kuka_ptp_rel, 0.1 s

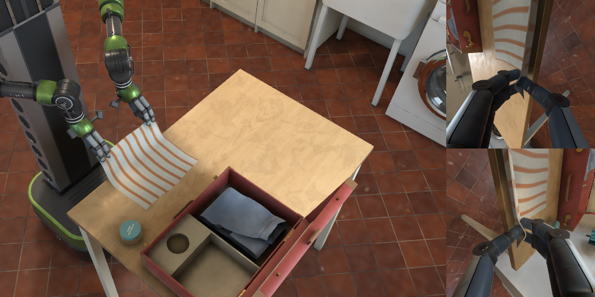R joints -39 -29 112 -4 -78 40, 337 -102 75, 73 0 -69, 69 0 73, 0, tips 0 -4 146, 12 7 148, -12 6 147. L joints -39 -29 112 -5 -78 40, 336 106 74, 73 1 -69, -69 0 -73, 0, tips 0 5 146, 12 -7 148, -12 -5 147. Torso joints 763. Base. Camera 1188 -614 1323, -36 50 -79, 77 63 5

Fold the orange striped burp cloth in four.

R: PTP_REL {A1 2.75, A2 2.48, A3 -0.38, A4 1.08, A5 -3.78, A6 -2.86}
L: PTP_REL {A1 2.50, A2 2.55, A3 -0.32, A4 1.00, A5 -3.96, A6 -2.60}
